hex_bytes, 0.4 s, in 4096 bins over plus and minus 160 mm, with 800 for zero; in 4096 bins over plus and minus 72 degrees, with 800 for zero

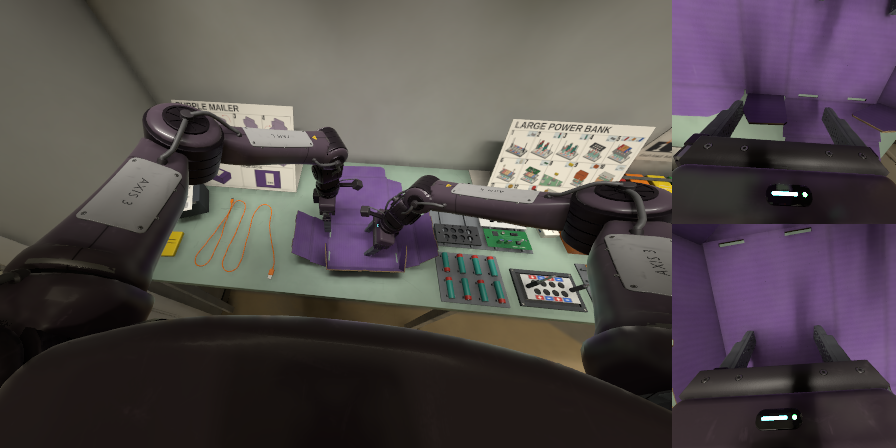R 109 678 345, -35 93 3, 9 0 100, 80. L -25 636 427, -1 100 -2, -4 -2 -100, 109. Base. Head 6 58. Camera 695, 0 85 52, 100 0 0

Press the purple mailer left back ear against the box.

8008008008008008004647F99966BB71D80480304B800800800800800
